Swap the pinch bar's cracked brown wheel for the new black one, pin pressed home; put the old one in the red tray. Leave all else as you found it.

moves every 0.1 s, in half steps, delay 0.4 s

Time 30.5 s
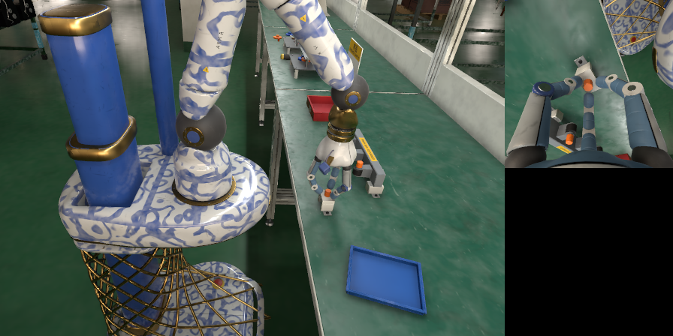C535 R549624410500600500448500585023t500481647i517510646m483510646e492504413

Rt500504498i496498498m505497497
R500498500t500512494i486492492m515491491
R500496500t500521487i476486482m525485481
R500488500t500524485i472484478m529484477
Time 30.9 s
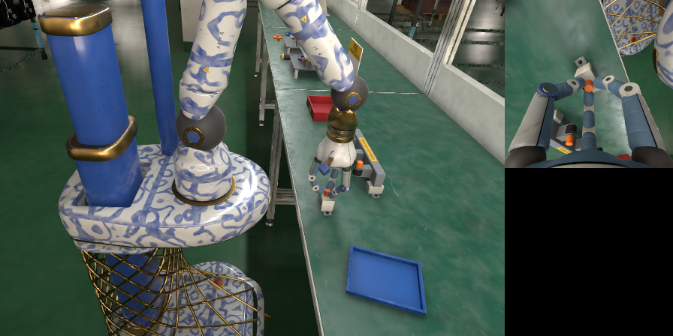C535 R549624410500600500448500585014t500485646i513508646m487508646e492504413

R500478500i473484478m529484477
R500462500t500524485i473483478m529484476
R500448502m530483476
R505444511
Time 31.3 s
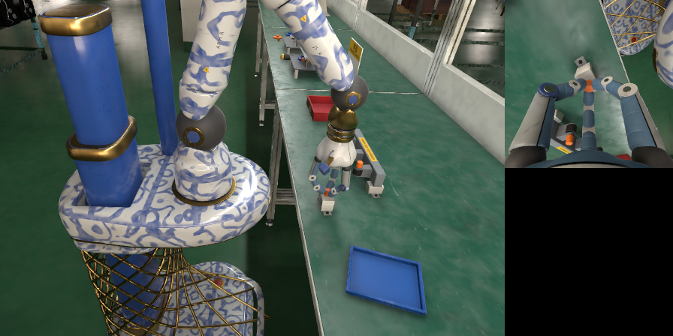C535 R549624410500600500448500585010t500487645i511507645m489506645e492504413

R516446528t500524484i471482476m531483474
R531458553
R541472573
R547482583
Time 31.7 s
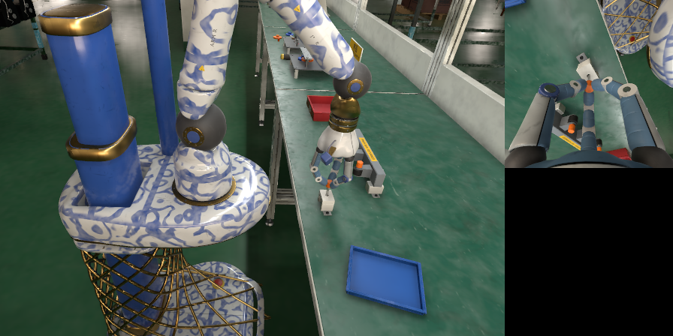C535 R549616410500600500448500585009t500488645i511507644m489506645e486503414

R547486587
R547490589
R547492587
R544494577
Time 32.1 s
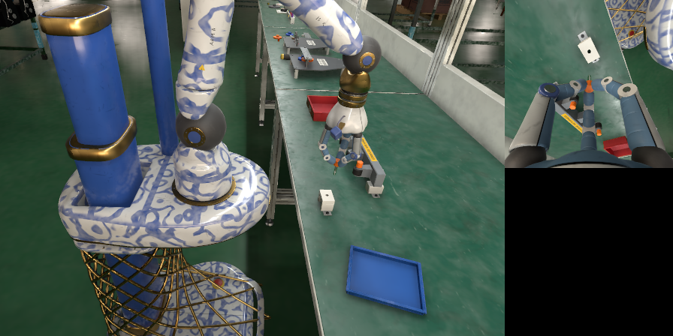C535 R555607421500600499448500585009t500488645i511507644m489506645e486503416

R537496568
R529502555
R524506543502502500500
R515508524
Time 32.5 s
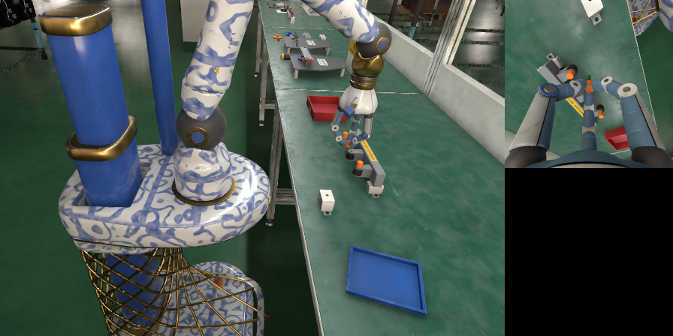C535 R566604439500600499448501585009t500488645i511507644m489506645e497506418

R507508511
R500506504
hold
R500500500
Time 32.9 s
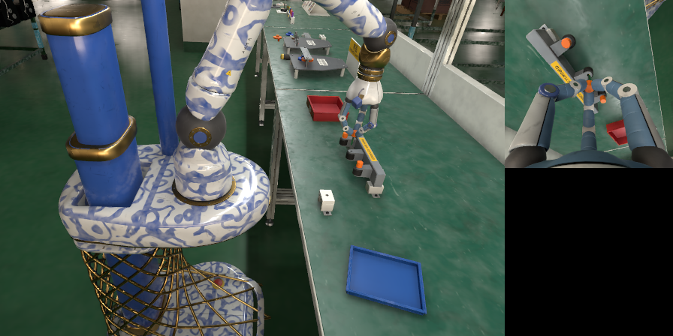C535 R573604452499600499448500585009t500488645i511507644m489506645e506509421

hold
hold
hold
R500508498502500498500
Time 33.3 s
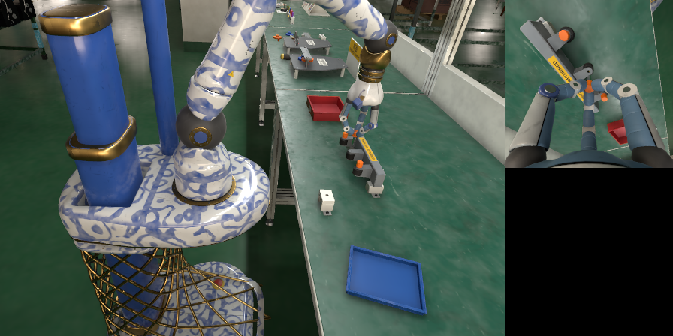C535 R574606453500600500448500586009t500488645i511507644m489506645e508510422

R500516498
R500518498
R500518498
R500518500
R500516500
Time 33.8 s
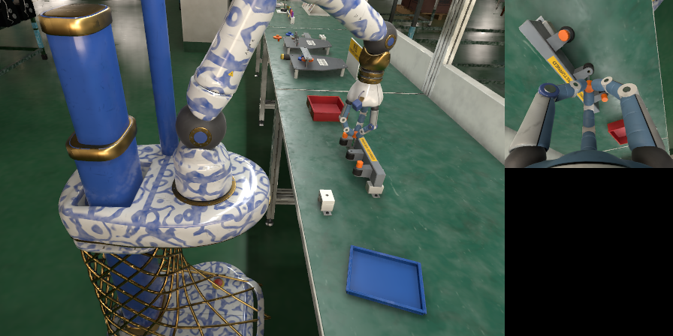C535 R574607453501600501448500586009t500488645i511507644m489506645e507510422

R500518500i472481476
R500522500
R500526500
R498528500
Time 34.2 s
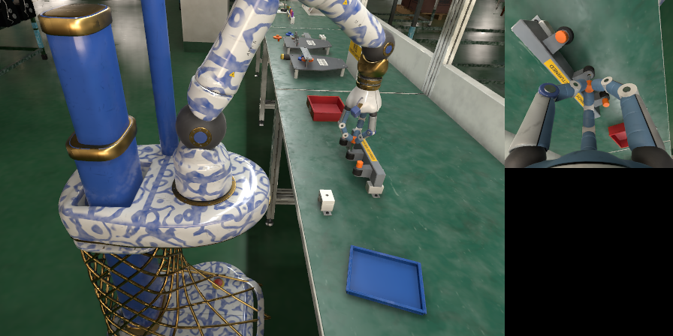C535 R574611453500600501448500586009t500488645i511507644m489506645e509510422

R500530500
R500532500
R500538500i471483476
R498530500
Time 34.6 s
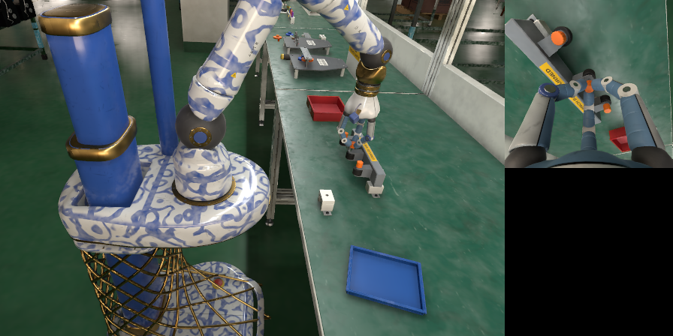C535 R574615453501600501448500586008t500488645i511507644m489506645e511511422

hold
R500526500
hold
hold
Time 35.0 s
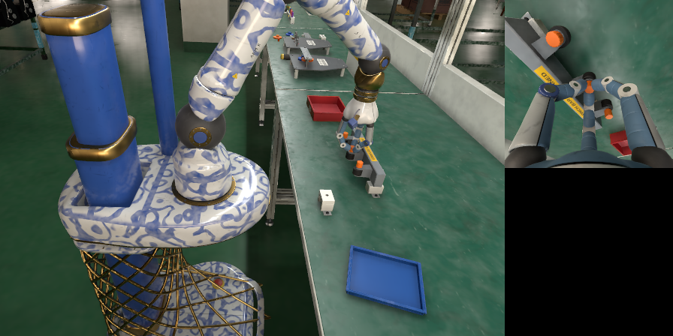C535 R574619453501600501448500586008t500489644i511507644m489506644e513512423

R500516500
R500504500
R500500500
R500496500500500500500
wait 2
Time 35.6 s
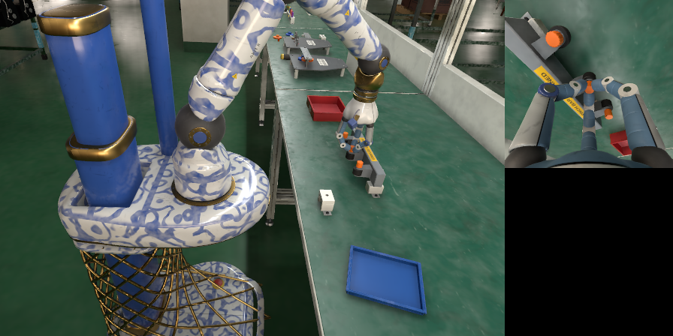C535 R574619453501600501448500586008t500489644i511507644m489506644e513512423

R500500500t500519489i477486483m524486482
Rt500507496i491495495m509495495
Rt500499500i500500501m500500501
R500498500t500499500i501501500m499501500
R500488498t500499500i501501500m499501500
R500476498t500499499i501501499m499501499
